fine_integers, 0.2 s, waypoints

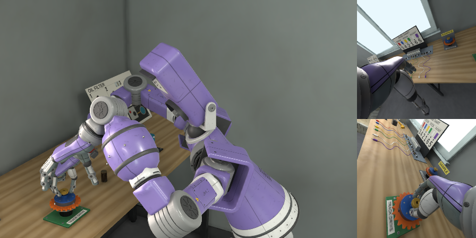R 574 -118 104, 0 -1 -100, 94 35 0, 29, tips 15 25 125, 24 68 125, 6 69 125, -10 40 66. L 464 308 378, 0 0 -100, -100 0 0, 96, tips 15 12 123, 21 -106 124, 4 -106 125, -13 -107 122. Base. Camera 267 1314 933, -7 -93 -36, -100 7 1
57373,-11765,10389,17919,25776,-101,2919,1547,2457,12452,2387,6848,12528,589,6903,12482,-1021,4036,6596,46406,30795,37760,22210,-22214,52,9600,1506,1204,12307,2107,-10569,12422,400,-10622,12529,-1252,-10690,12154,0,0,0

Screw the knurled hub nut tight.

57545,-11830,10410,13837,28257,-43,2898,1545,2376,12374,2432,6881,12576,591,6814,12475,-1025,4060,6539,46410,30840,37743,22213,-22212,46,9600,1506,1204,12307,2107,-10568,12422,400,-10622,12529,-1252,-10690,12154,-15,5,2
